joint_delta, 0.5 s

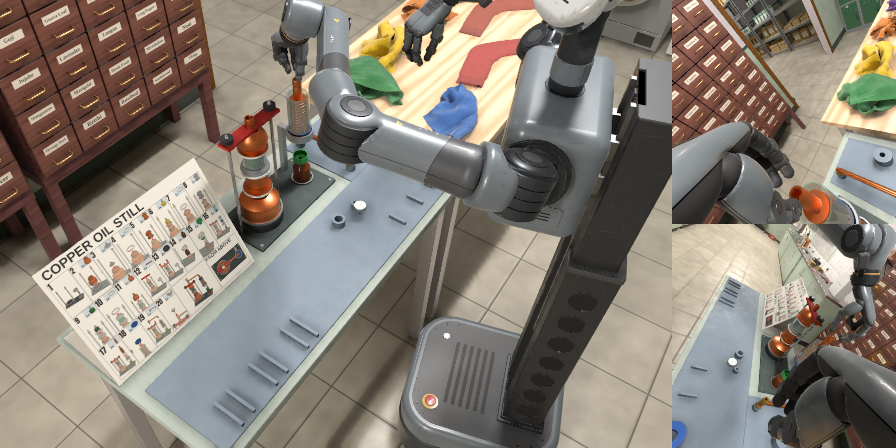R joints 51 147 -45 144 158 -43 -46, 359 -300 1119, 0 0 -100, 67 74 0, 9, tips 17 34 123, 25 60 124, 6 59 125, -13 40 67. L joints 100 32 -80 84 87 -55 30, 623 -135 1130, -1 1 -100, -68 73 1, 22, tips 17 -27 123, 25 -66 125, 6 -66 124, -13 -40 66. Torso joints 686. Base. Camera 141 992 1956, 22 -63 -74, -95 -32 0

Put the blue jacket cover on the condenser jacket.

R500500500500500500500499t500499500i500501500m500500500r500500499 L511507504553483491551529t500517500i502483500m500483500r500500501 B500500500
